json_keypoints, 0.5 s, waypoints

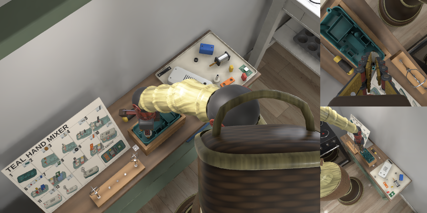R 431 234 162, 1 0 -100, -95 32 -1, 9. Base. Camera -38 339 1439, 39 -13 -91, -33 -94 -1
{"arm": {"points": [430.1, 233.2, 282.3, 444.7, 229.3, 162.4, 417.6, 238.3, 162.2]}, "base": [0.0, 0.0, 0.000]}

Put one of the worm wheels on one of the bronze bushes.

{"arm": {"points": [429.7, 233.3, 277.6, 443.2, 229.8, 157.7, 418.5, 238.0, 157.5]}, "base": [0.2, -0.1, 0.000]}
